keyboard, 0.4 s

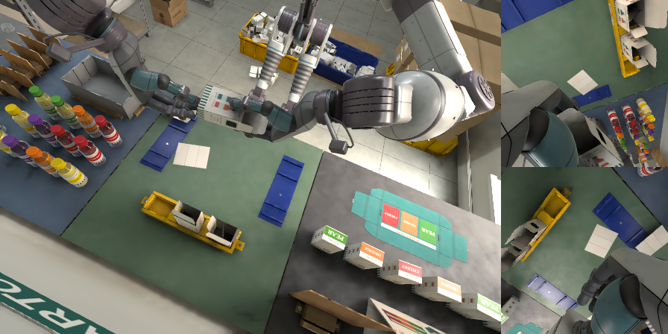R -85 412 360, 94 27 -20, -24 96 16, 24, tips 22 36 153, 30 80 154, 6 80 155. L 20 396 336, -97 -4 24, 0 -99 -16, 38, tips 22 -29 153, 30 -86 154, 6 -88 154. Base. Camera 711, 11 88 46, 99 -12 0

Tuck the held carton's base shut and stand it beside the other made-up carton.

R> d2 r2 s1 l2 x16 thumb 0 8 -2 index 0 -4 -1 middle 0 -2 -1 L> x15
